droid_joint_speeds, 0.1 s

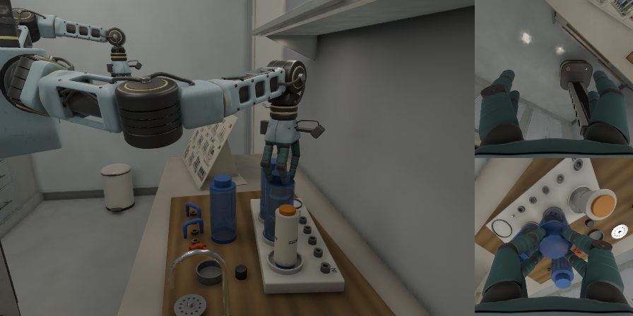R joints 63 75 -54 81 82 -98 165, 465 -508 211, 0 0 -100, -95 -30 -1, 22, tips 19 -19 130, 19 19 131, -19 21 131, -19 -22 131. L joints -23 130 27 103 -55 81 -63, 447 319 325, 0 0 -100, 0 -100 0, 112, tips 19 66 131, 19 -66 131, -19 -66 131, -19 66 131. Torso joints 750. Base. Camera -50 -930 470, 63 71 -32, 74 -67 0

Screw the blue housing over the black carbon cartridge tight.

[-0.01, 0.02, 0.00, 0.07, -0.06, 0.00, -1.28, 0.73, 0.000, -0.027, 0.001, 0.000, 0.026, 0.001, 0.000, 0.027, 0.003, 0.000, -0.026, 0.002, 0.00, 0.00, 0.00, 0.00, 0.00, 0.00, 0.00, 0.00, 0.000, 0.000, 0.000, 0.000, 0.000, 0.000, 0.000, 0.000, 0.000, 0.000, 0.000, 0.000, 0.000, 0.000, 0.000, 0.00]
